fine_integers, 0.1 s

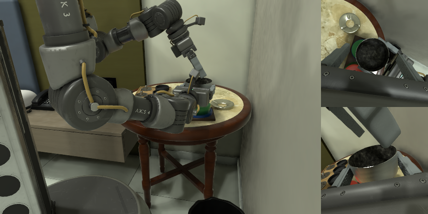R 496 -8 268, 72 69 0, 69 -72 0, 91. L 494 -10 333, 46 -19 -87, -38 -93 0, 110. Base. Camera 56 -697 532, 36 85 -38, 91 -40 -4
49634,-781,26834,-17773,-7103,-17719,9097,49384,-1005,33293,28869,-5681,7741,10981,0,0,0

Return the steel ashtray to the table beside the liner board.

49633,-823,26843,-17775,-7100,-17723,8102,49385,-999,31727,28876,-5683,7737,10981,-1,0,5
